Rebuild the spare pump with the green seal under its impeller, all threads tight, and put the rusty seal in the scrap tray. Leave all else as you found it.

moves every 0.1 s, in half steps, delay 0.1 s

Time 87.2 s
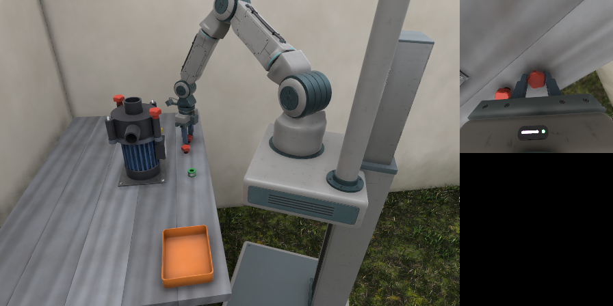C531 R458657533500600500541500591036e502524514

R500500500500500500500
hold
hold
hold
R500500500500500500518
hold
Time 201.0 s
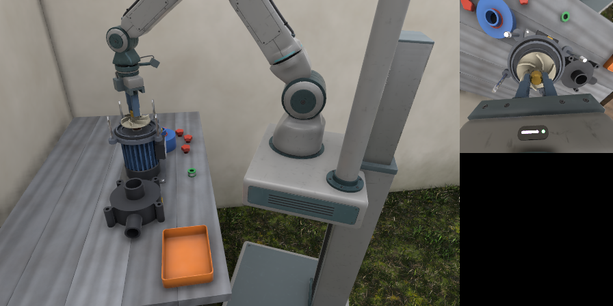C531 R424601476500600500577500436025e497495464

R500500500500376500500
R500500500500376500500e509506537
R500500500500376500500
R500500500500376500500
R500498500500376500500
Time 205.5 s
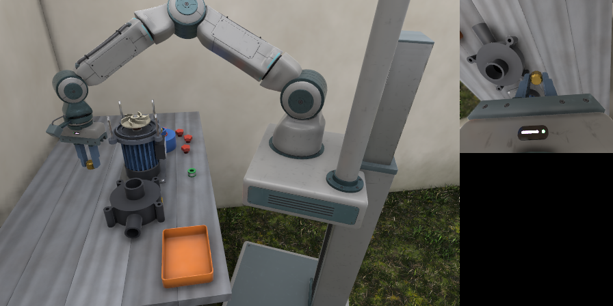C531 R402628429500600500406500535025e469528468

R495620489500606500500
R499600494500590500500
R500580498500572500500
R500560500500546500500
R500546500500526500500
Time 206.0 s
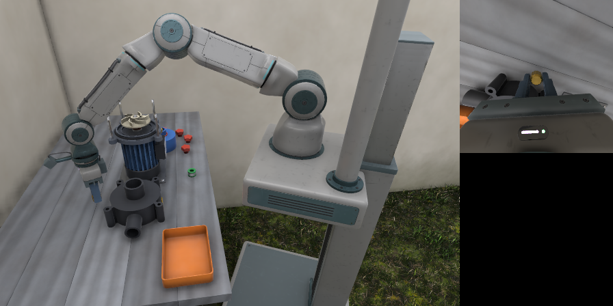C531 R401652428500600500452500588025e463539459

R500534500
R502526500500504500500
R500514500
hold
hold
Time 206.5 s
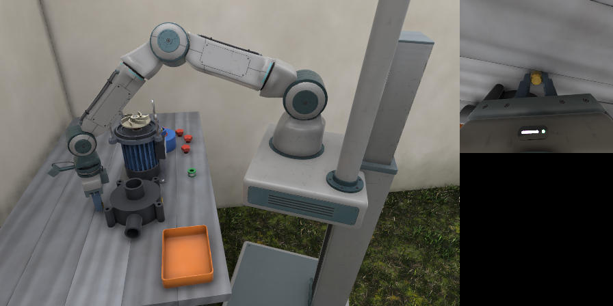C531 R401657427500600500457500590025e462543458

R500502502500500500517
hold
hold
R500500500
R500488500
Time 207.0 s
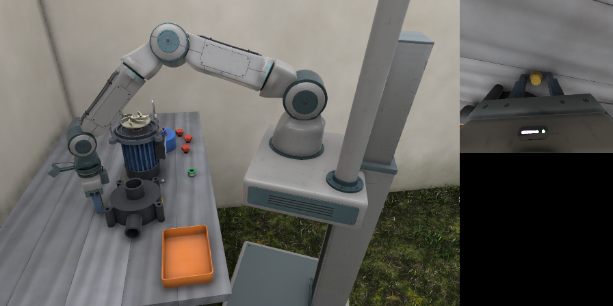C531 R401658428500600500457500590042e462543458

R500466500
R500436500500502500500e515460513
R500410502500506500500
R503390503500510500521
R503372505500514500500
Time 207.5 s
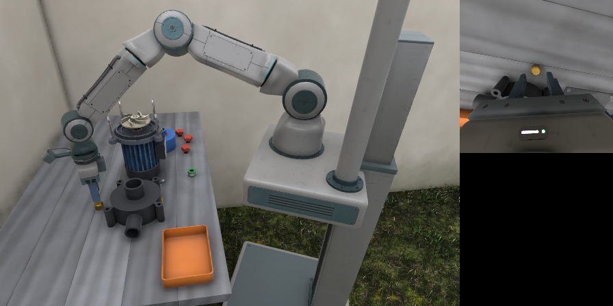C531 R401641428500600500460500592042e466532460

R504364509500516500540
R506362515500516500540
R509366521500516500540
R513366530500514498540e552434519
R521376545500514498540e555440524
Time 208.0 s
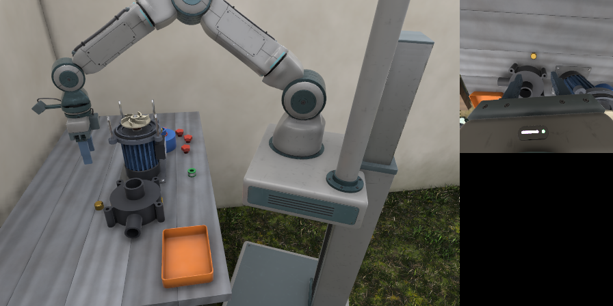C531 R403607432500600500473500596082e478513462

R527390562500514500528e560442529
R537418580500514500500
R545452596500514500500
R552484611500516498500
R554502619500516498500
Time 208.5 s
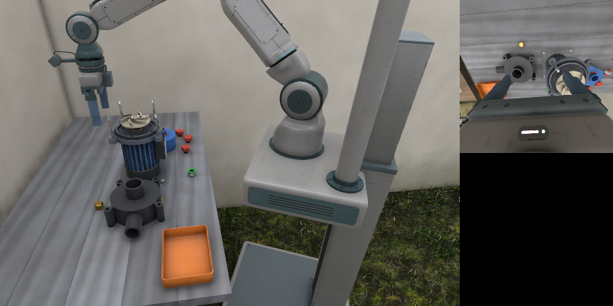C531 R413589453499600500486500599110e494500471

R553514615500514500500
R549524604502512500500
R537536578502510500500
R521546548500508498500
R509554522e489516523
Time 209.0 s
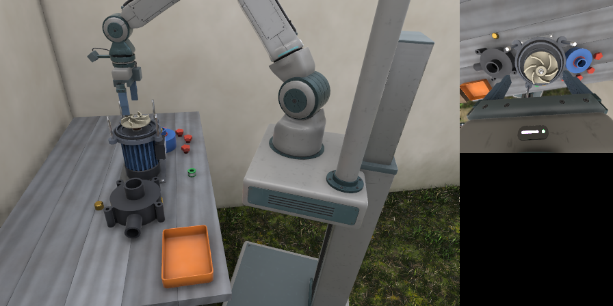C531 R423596475500600500496500600110e501497479

R504554509500502500500e484518518
R502548501
R501542498
R498528499
R500514500
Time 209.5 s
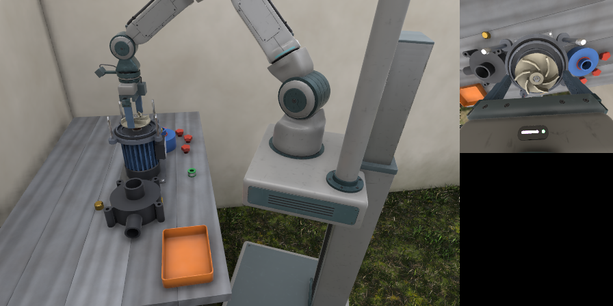C531 R424607476500600500497500600110e497501482

hold
hold
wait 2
R498500500
R498500500500500500473
hold
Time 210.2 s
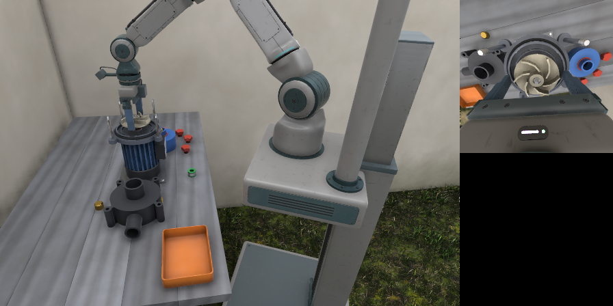C531 R424608476500600500497500600110e497501482

hold
hold
R500496500
R500478500
R500456500
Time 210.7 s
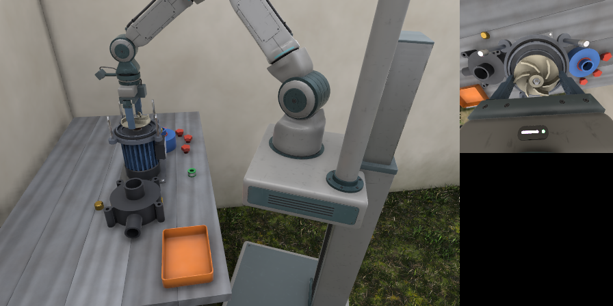C531 R424606476500600500497500600092e498500481

R500438500
R505432497
R523438484
R548448466
R576462446
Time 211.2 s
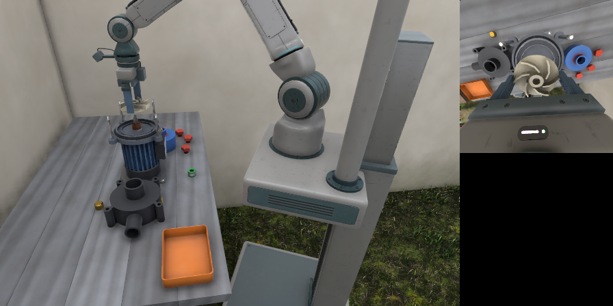C531 R428592473500600500497500600092e506493477

R593474433
R602488427
R600500427
R589526434
R577552443500500498500
